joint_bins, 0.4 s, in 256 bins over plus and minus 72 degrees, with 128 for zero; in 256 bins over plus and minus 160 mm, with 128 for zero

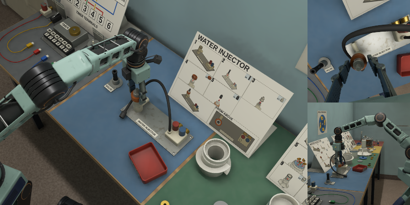R joints 53 50 38 71 -29 69 -162, 542 -322 110, 0 1 -100, -55 -83 -1, 59. Torso joints 279. Base. Camera -175 -672 1149, 55 21 -81, 37 -93 0

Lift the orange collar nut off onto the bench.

120 124 112 128 141 125 194 108 128 128 128 128
